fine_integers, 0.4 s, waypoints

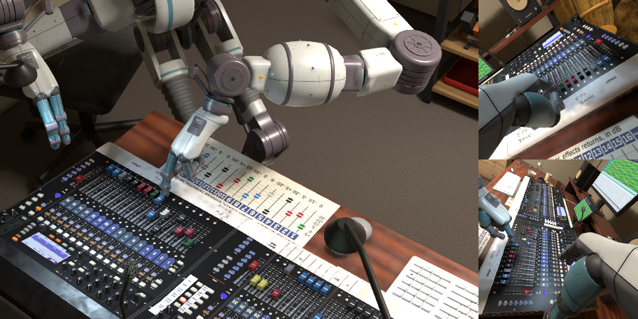R 361 -564 275, 0 0 -100, 100 0 0, 119, tips 21 -14 152, 30 130 154, 6 130 155. L 501 -308 94, 1 1 -100, -40 91 0, 0, tips 44 -96 117, 40 -136 149, 7 -50 80. Camera 1659 -816 1378, -63 34 -70, 49 87 -2
36117,-56412,27483,22209,22210,-8,11900,2126,-1358,15191,2995,12960,15360,573,13026,15451,50144,-30754,9401,-6474,30657,89,0,4445,-9585,11674,4009,-13621,14947,721,-4988,7983

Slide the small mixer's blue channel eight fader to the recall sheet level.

36111,-56452,27445,22211,22217,-6,11900,2125,-1353,15192,2996,12954,15362,572,13023,15453,52382,-36064,10046,-6474,30663,119,0,4436,-9602,11710,4014,-13657,14933,720,-4991,7975
